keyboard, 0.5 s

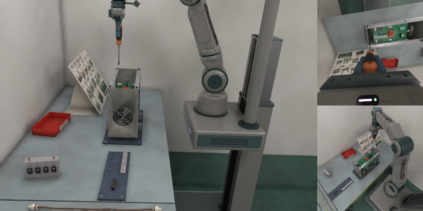R -183 215 1427, 1 100 0, -1 0 -100, 31. Base. Camera 639, 2 38 93, 100 -6 0

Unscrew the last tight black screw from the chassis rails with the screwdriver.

> a6 f9 e2 x10
